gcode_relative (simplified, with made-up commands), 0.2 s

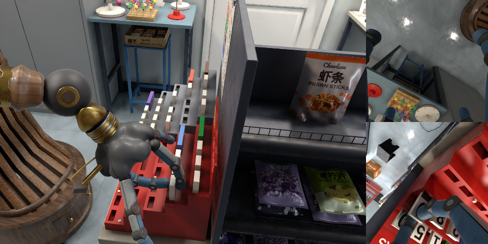R 901 -349 163, 59 11 -80, -19 98 0, 195, tips 0 -142 158, -10 0 161, 0 140 160, -31 1 184. L 426 613 404, 0 0 -100, 0 -100 0, 195, tips 0 110 179, 110 0 179, 0 -110 179, -110 0 179. Camera 1040 -727 665, -21 75 -62, 96 29 4

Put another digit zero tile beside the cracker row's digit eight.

T1 G91 G1 X-0.3 Y-0.6 Z-6.2
